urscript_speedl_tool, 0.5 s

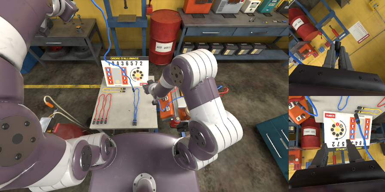R 23 590 470, -24 64 73, -94 5 -35, 50. L -270 144 488, -17 31 93, -65 -75 13, 15. Base. Head 0 57. Camera 1748, 0 84 54, 100 0 0

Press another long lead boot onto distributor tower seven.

speedl(in_tool([0.049, 0.147, 0.141, -0.14, 0.19, -0.26]), a=5) # right
rq_move(120) # right
speedl(in_tool([0.001, 0.001, 0.001, 0.00, 0.00, 0.00]), a=5) # left
rq_move(254) # left
set_base([0.000, 0.000, 0.000])
set_head([0.00, 0.00])
